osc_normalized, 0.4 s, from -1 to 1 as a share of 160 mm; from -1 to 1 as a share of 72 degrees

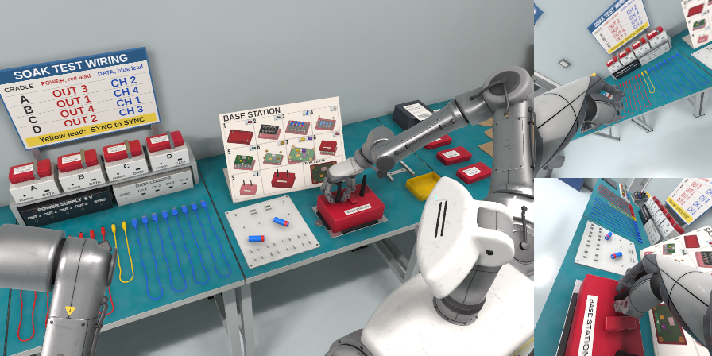R 601 -253 81, 0 0 -100, 58 81 0, 17, tips 16 34 134, 26 67 136, 6 67 135, -11 44 71. L 438 513 388, 0 0 -100, -100 0 0, 0, tips 27 -85 103, 30 -114 134, 6 -44 70, -11 -41 63. Base. Camera -113 455 998, 65 -40 -65, -54 -84 -1

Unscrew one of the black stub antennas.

[-0.013, 0.005, 0.000, 0.002, 0.004, -0.116, 0.68, 0.000, 0.000, 0.000, 0.000, 0.000, 0.000, 0.000, 0.000, 0.000, 0.000, 0.000, 0.000, 0.000, 0.001, 0.000, 0.000, 0.000, 0.000, 1.00, 0.000, 0.000, 0.000, 0.000, 0.000, 0.000, 0.000, 0.000, 0.000, 0.000, 0.000, 0.000, 0.000, 0.000, 0.000]
